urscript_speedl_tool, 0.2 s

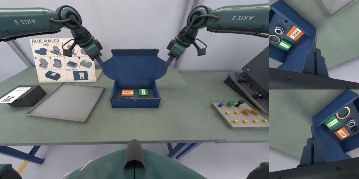R 165 215 436, -27 94 21, -50 5 -86, 3. L -162 214 430, 27 93 23, -52 -6 85, 2. Base. Head 0 41. Camera 407, 0 66 75, 100 0 0

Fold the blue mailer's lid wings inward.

speedl(in_tool([-0.015, 0.060, -0.001, 0.40, -0.05, 1.01]), a=5) # right
rq_move(243) # right
speedl(in_tool([-0.008, -0.063, -0.003, -0.37, -0.03, -0.98]), a=5) # left
rq_move(255) # left
set_base([0.000, 0.000, 0.00])
set_head([0.00, 0.00])
